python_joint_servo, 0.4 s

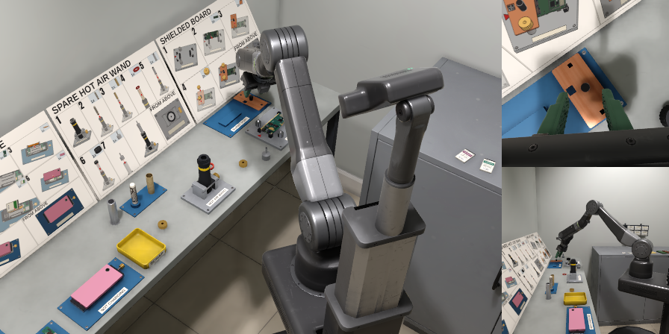R joints 1 60 59 7 33 -10, 800 -58 60, 46 6 -88, 8 -100 -3, 41. Torso joints 428. Base. Camera -860 496 1385, 69 -23 -69, -31 -95 1
arm.servo_j([0.011, 1.053, 1.028, 0.121, 0.579, -0.168])
arm.gripper.move(0.041)
torso.move(0.428)
base.move(0.000, 0.000, 0.000)

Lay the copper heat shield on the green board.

arm.servo_j([0.010, 1.061, 1.025, 0.127, 0.543, -0.226])
